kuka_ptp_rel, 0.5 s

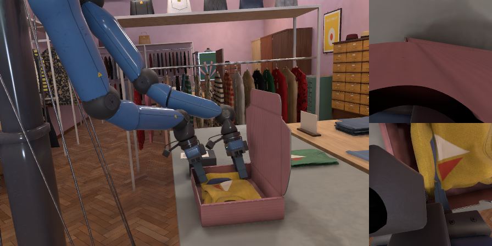R joints -45 12 65 -18 -71 50, 437 51 43, 30 -12 -95, -1 -99 13, 21. L joints -12 25 46 18 -58 5, 580 51 43, 17 -30 -94, -1 -95 30, 21. Torso joints 843. Base. Camera 325 -892 430, 6 98 -19, 99 -8 -7

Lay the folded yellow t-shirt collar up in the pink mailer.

R: PTP_REL {A1 0.67, A2 -2.33, A3 6.51, A4 2.48, A5 -1.47, A6 -1.60}
L: PTP_REL {A1 1.66, A2 -2.43, A3 6.73, A4 1.72, A5 -4.41, A6 -0.92}
